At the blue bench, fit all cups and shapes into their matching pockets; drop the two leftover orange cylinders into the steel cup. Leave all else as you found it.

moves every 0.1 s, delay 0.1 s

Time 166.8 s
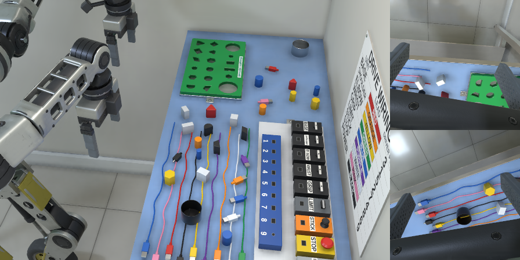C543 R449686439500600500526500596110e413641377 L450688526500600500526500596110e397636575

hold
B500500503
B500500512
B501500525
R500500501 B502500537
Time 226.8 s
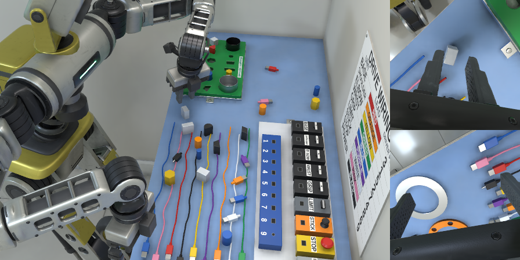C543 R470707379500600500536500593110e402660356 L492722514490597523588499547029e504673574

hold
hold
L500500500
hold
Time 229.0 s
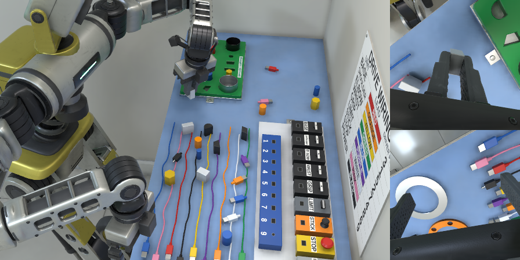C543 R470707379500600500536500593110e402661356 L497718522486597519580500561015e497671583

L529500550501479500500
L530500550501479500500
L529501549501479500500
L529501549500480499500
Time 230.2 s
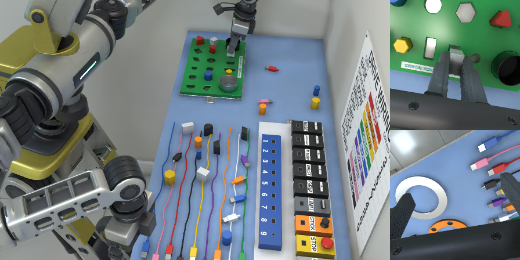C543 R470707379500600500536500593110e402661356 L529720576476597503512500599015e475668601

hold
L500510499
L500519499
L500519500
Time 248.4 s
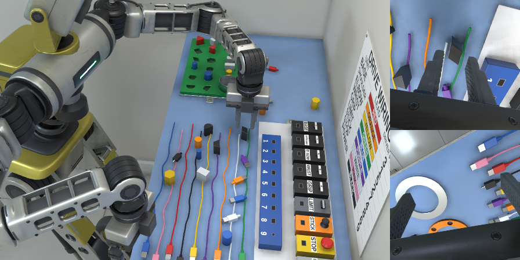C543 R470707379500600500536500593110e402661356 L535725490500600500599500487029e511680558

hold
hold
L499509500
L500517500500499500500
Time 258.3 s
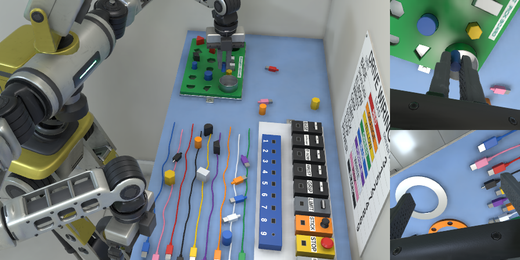C543 R470707379500600500536500593110e402661356 L522718552500600499600500509013e471666603

L515502559501478500500
L514504557500479500500
L510507543500483499500
L506508528501488499500
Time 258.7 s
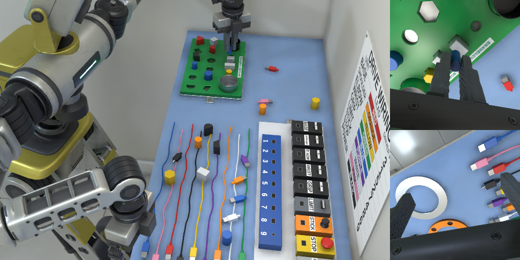C543 R470707379500600500536500593110e402661356 L529719577499600499591501541013e462663606

L503506513
hold
hold
L500500499500500500500
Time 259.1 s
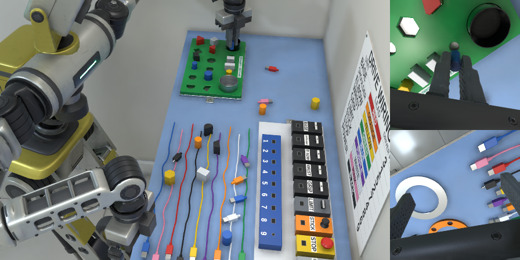C543 R470707379500600500536500593110e402661356 L530721585500600500587500550013e461662606

L501501500
L500510499
L500518499
L500519499
L500515500
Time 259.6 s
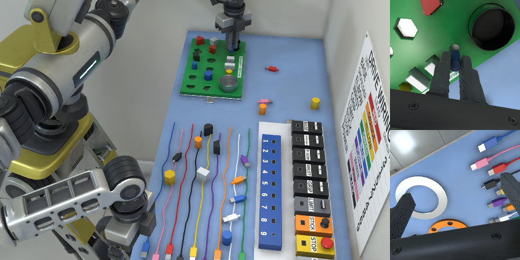C543 R470707379500600500536500593110e402661356 L530725585500600500587500550013e462662606

L500512500
L500510500
L500506500
hold
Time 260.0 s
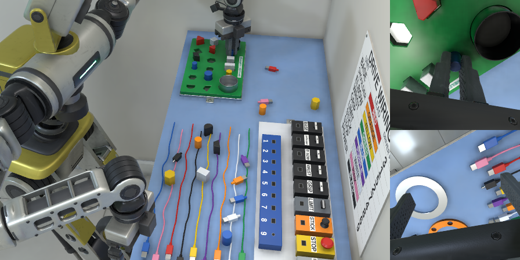C543 R470707379500600500536500593110e402661356 L530731585500600500587500550013e462663606

hold
L500500500500500500510
L500498500500500500508
L501488500500499500500
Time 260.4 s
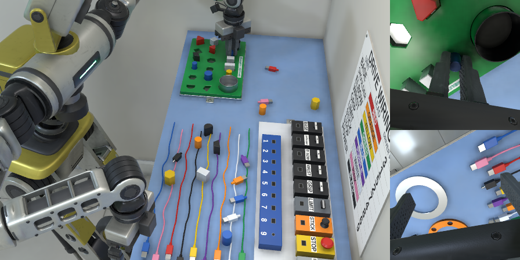C543 R470707379500600500536500593110e402661356 L530731585500600500587500550023e462663606

L504478496500498499500
L517476482499494498500
L533480467498490497514
L543488458497488496500
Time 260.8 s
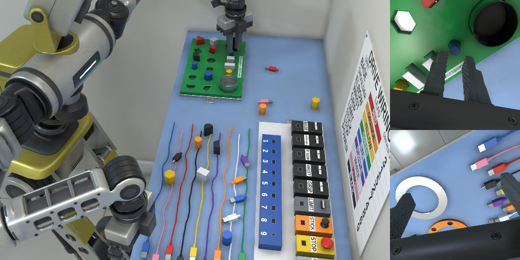C543 R470707379500600500536500593110e402661356 L533723582502600499584499554021e464663605

L545496455497487496500
L545500454497487496500e544512475
L546500454497488495500e542509471
L546499455497488495500e541506467
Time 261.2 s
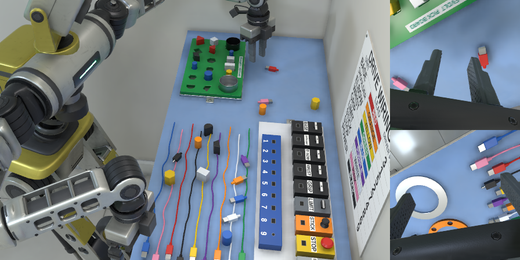C543 R470707379500600500536500593110e402660356 L552721563507600496573498569035e483670596

L545500455497487496500
L545500454496487496500
L546501454496488495500
L546503455496488495500
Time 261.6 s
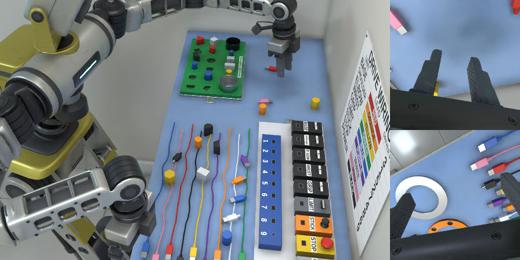C543 R470707379500600500536500593110e402660356 L571720543514599493558498581035e500672580

L543505457496488496500
L533509467497491497500
L522512479498494497500
L511509492
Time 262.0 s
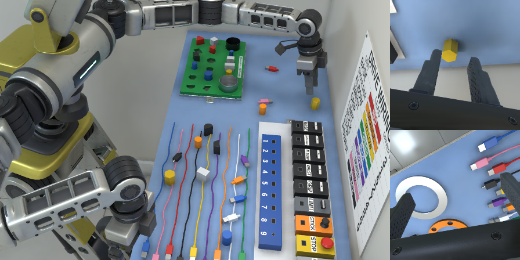C543 R470707379500600500536500593110e402660356 L589722525520598490544500590035e511674559

L504504498499499499500
hold
hold
L500509500
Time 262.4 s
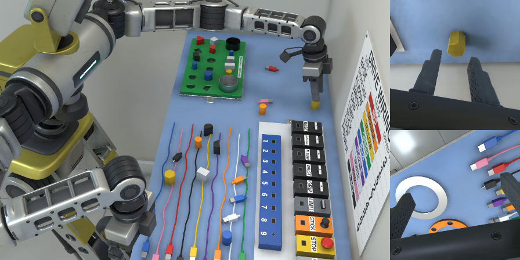C543 R470707379500600500536500593110e402660356 L592725523522597490542500591035e512675555

L500517500500499500500
L500518500
L500513500
L500507500
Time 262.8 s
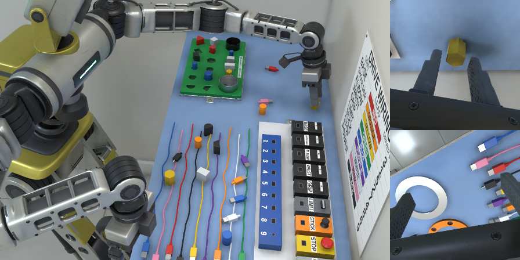C543 R470707379500600500536500593110e402660356 L592730523522597490541500591035e512677554

L500504500500500500465
hold
hold
hold
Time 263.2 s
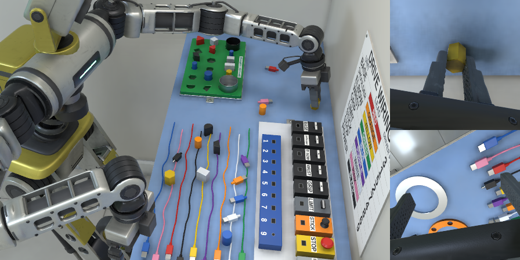C543 R470707379500600500536500593110e402660356 L592732523522597490541500591021e512678554

L500498500
L500490500500501500500
L498480500500504500500
L488468503500513500500e494486520
L475463508500522500500e489486534
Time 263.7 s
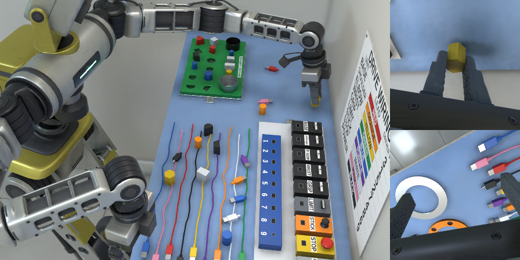C543 R470707379500600500536500593110e402660356 L591728523522597489543500590021e512677555

L460474514500527500500e481493546
L449489517500529500500e474499551
L444498518500529501500e468500550
L443500518500529501500e467498544
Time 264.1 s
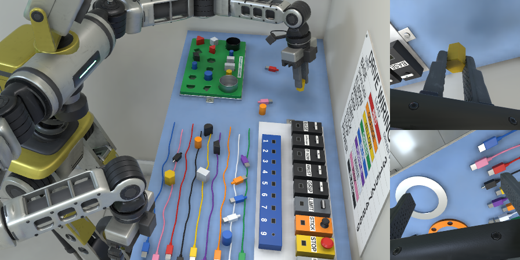C543 R470707379500600500536500593110e402660356 L576717528518597483573499569021e504673573

L443501519500529501500e464497540
L443501519500529501500e463494536
L443500519500529501500
L442500519500528501500
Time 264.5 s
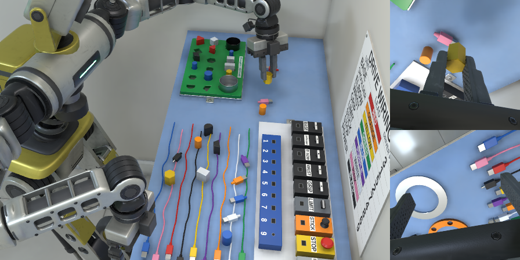C543 R470707379500600500536500593110e402660356 L549717537508597477596499528021e485670594

L442500520500528501500
L443501520500529501500
L443501520500529501500
L443501520500529501500e457486515
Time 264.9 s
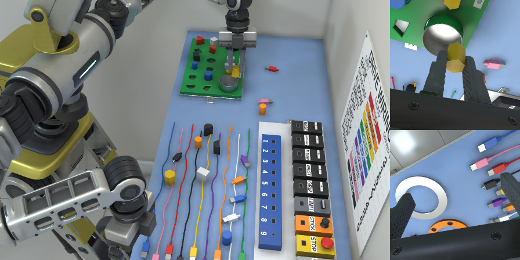C543 R470707379500600500536500593110e402660356 L525717545498597476599499486021e467664604

L443502520500529501500
L447504519500527501500
L459507515500521501500
L474509509500515501500
